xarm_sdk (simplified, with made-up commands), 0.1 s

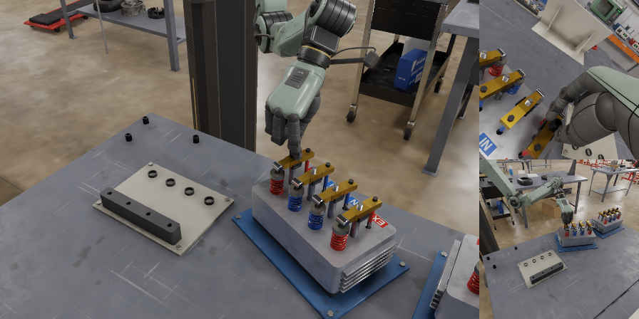R 655 -250 200, 2 -2 -100, 33 -94 3, 0, tips 7 45 149, 34 64 150, 8 54 85, -14 50 75. Base. Camera 1205 -687 703, -69 39 -61, 50 87 -1
arm.set_servo_cartesian([655.1, -249.9, 199.6, 178.3, -0.8, 19.2])
arm.set_gripper_position(0)
arm.move_thumb(6.6, 44.8, 148.8)
arm.move_index(34.1, 64.4, 149.6)
arm.move_middle(8.0, 53.9, 84.6)
arm.move_ring(-14.2, 50.2, 74.7)
base.move(0.0, 0.0, 0.0)

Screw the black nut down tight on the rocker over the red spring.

arm.set_servo_cartesian([655.3, -249.7, 199.9, 178.3, -0.8, 19.2])
arm.move_thumb(14.6, 49.8, 147.8)
arm.move_index(30.1, 59.4, 147.6)
arm.move_ring(-14.2, 50.2, 74.0)
